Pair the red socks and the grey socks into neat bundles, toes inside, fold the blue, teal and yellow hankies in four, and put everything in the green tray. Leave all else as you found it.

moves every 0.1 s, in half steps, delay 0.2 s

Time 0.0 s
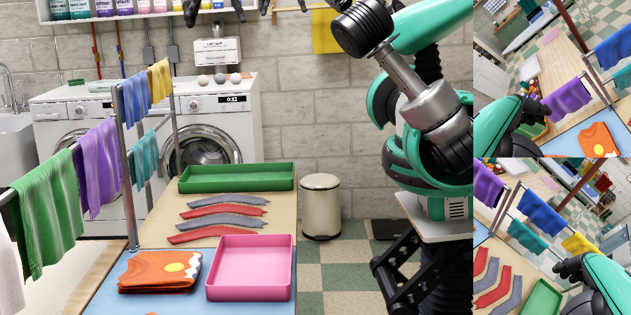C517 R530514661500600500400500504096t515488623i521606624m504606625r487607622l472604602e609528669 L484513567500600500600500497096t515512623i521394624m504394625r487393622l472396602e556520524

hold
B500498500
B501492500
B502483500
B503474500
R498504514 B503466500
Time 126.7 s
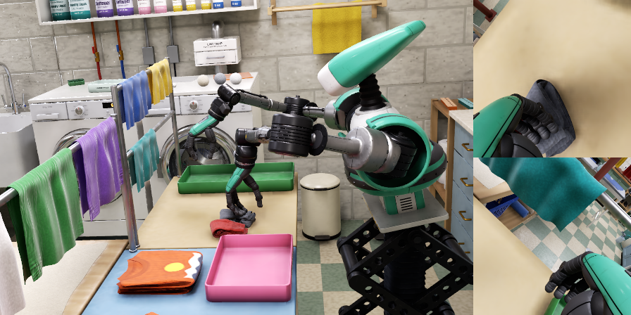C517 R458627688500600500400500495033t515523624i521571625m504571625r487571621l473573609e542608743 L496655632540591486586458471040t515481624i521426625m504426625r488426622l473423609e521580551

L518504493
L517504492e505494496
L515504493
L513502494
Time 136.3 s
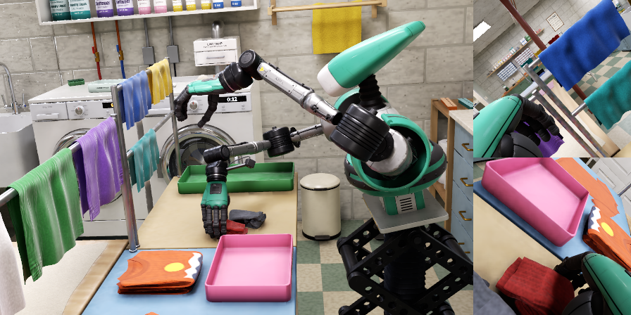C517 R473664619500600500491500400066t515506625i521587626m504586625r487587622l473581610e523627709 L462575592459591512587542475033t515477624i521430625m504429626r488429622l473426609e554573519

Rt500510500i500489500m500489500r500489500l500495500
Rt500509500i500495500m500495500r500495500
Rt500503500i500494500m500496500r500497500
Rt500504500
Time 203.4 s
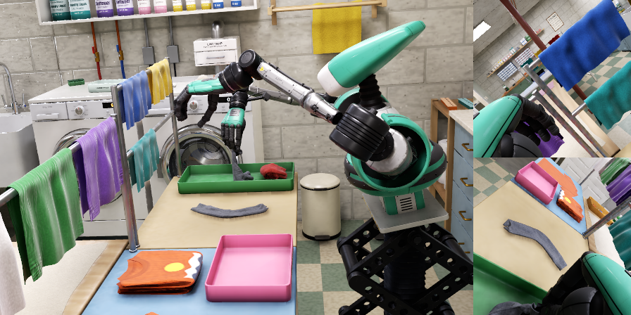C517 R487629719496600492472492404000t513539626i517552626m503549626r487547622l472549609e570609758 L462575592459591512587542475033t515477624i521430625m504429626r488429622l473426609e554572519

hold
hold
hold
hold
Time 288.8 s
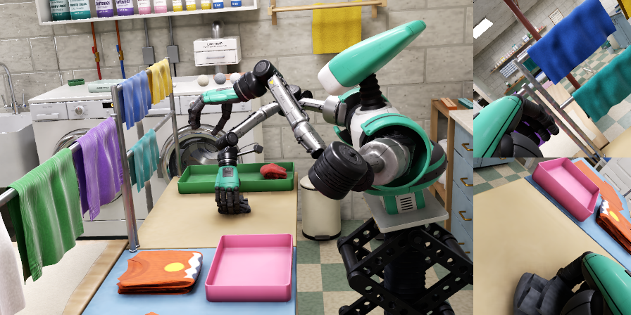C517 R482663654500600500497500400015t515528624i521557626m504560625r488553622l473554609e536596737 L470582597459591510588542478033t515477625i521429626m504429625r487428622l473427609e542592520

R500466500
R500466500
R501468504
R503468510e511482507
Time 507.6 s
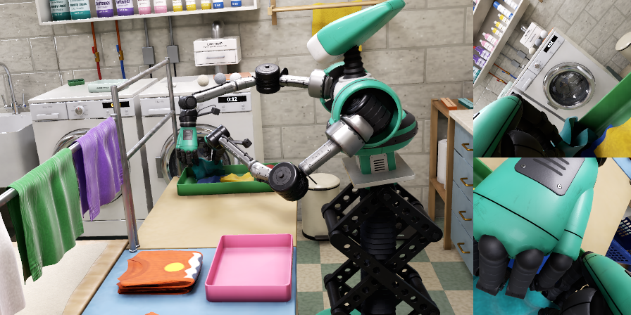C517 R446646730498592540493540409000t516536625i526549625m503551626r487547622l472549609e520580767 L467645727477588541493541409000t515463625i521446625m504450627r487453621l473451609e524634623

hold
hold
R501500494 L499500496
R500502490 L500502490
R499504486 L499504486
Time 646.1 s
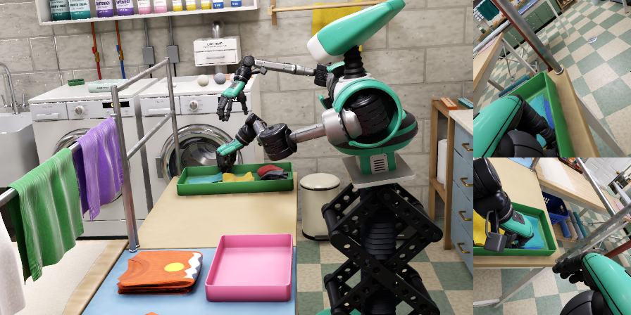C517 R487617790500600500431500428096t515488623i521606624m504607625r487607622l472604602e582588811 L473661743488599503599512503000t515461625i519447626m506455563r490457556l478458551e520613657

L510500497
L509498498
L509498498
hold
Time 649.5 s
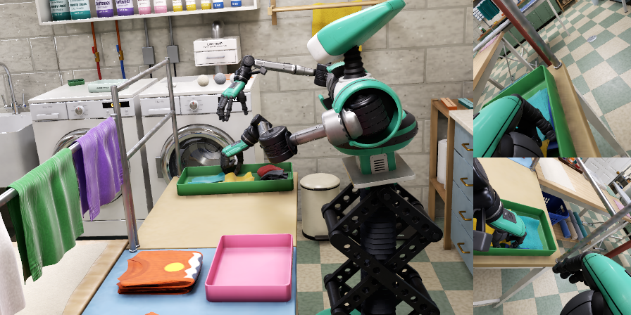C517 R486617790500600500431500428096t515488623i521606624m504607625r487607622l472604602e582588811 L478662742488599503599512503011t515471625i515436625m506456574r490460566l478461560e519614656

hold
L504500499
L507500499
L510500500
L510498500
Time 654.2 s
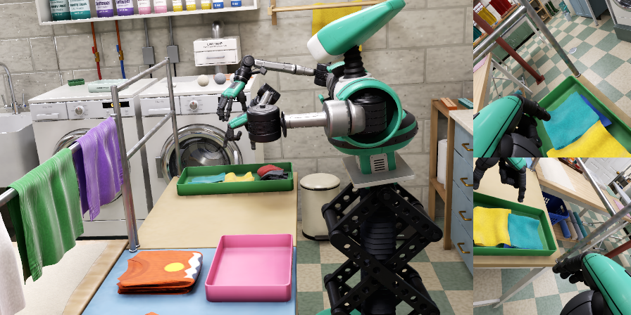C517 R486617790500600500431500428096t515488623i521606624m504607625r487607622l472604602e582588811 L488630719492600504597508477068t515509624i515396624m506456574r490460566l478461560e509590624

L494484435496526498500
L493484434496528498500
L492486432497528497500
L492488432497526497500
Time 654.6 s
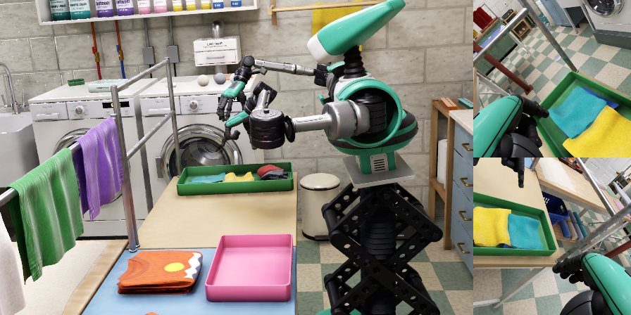C517 R486617790500600500431500428096t515488623i521606624m504607625r487607622l472604602e582588811 L487626705495600503591506460071t515512623i515395624m506456574r490460566l478461560e512590607

L492490432497526497500
L493490434497526497500
L493490437499524498500
L494492438499524498500
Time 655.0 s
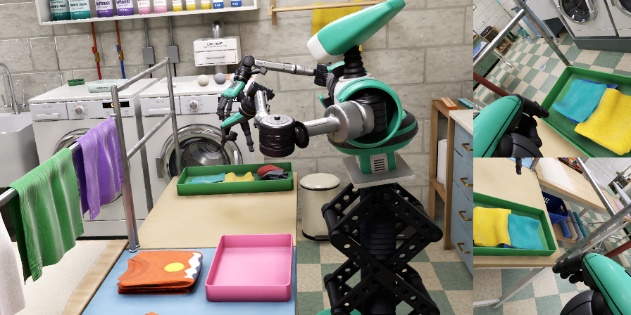C517 R486617790500600500431500428096t515488623i521606624m504607625r487607622l472604602e582588811 L485624691497600502582504443072t515512623i515395624m506456574r490460566l478461560e519591591

L494492441497522497500
L495492443497520497500
L495494445499520498500
L494496451499518498500
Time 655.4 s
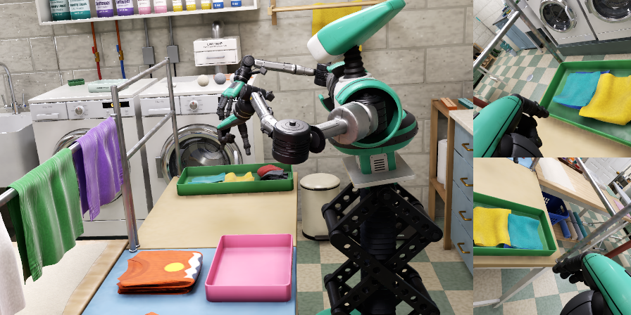C517 R487617790500600500431500428096t515488623i521606624m504607625r487607622l472604602e582588811 L484622679498600501571502430072t515512623i515395624m506456574r490460566l478461560e527592580

L495496455499516498500
L496496460499514498500e526494474
L497496467499512498500
L497498480
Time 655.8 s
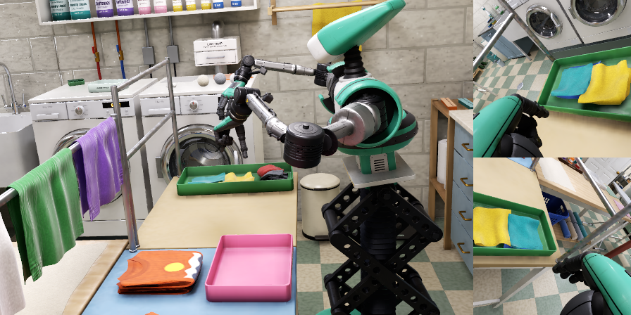C517 R487617790500600500431500428096t515488623i521606624m504607625r487607622l472604602e582588811 L484621669499600501562501421072t515512623i515395624m506456574r490460566l478461560e533592573

hold
hold
hold
hold
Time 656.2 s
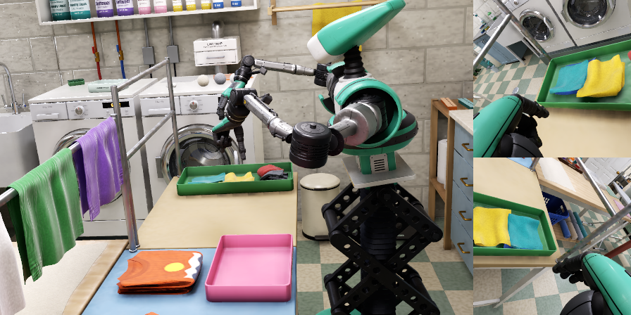C517 R487617790500600500431500428096t515488623i521606624m504607625r487607622l472604602e582588811 L483621665500600500559500419072t515512623i515395624m506456574r490460566l478461560e534592572

hold
hold
hold
hold
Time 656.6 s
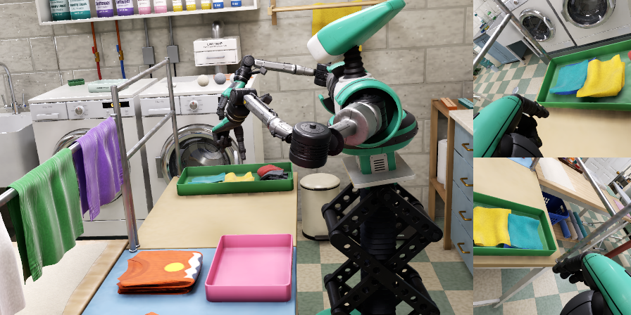C517 R487617790500600500431500428096t515488623i521606624m504607625r487607622l472604602e582588811 L483621665500600500559500419072t515512623i515395624m506456574r490460566l478461560e534592572

hold
hold
hold
hold
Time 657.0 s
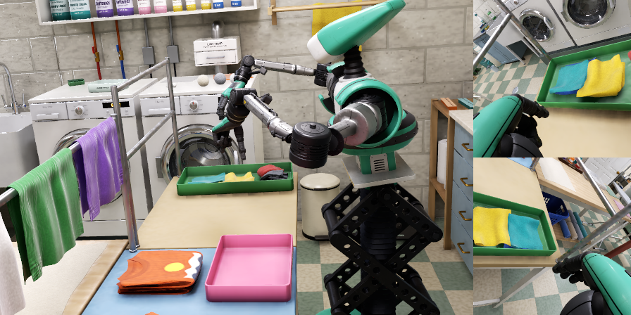C517 R486617790500600500431500428096t515488623i521606624m504607625r487607622l472604602e582588811 L483621665500600500559500419072t515512623i515395624m506456574r490460566l478461560e534592572

done
